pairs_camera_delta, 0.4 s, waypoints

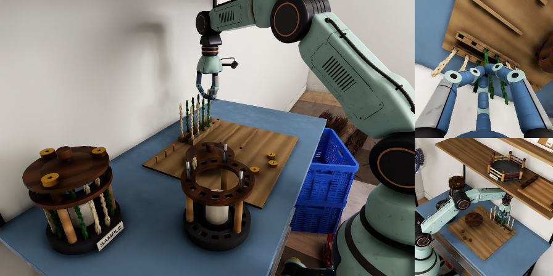R 9 -162 952, 0 89 46, -49 40 -77, 2, tips 0 -6 146, 10 4 147, -10 4 147. Base. Camera 1258, 0 -88 -47

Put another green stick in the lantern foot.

position x=-1 y=-43 z=-25 grip=-2 thumb thumb_x=+0 thumb_y=+3 thumb_z=-2 index index_x=-8 index_y=-3 index_z=-4 middle middle_x=+8 middle_y=-3 middle_z=-4 | base forward=+0 left=+0 turn_left=+0.0
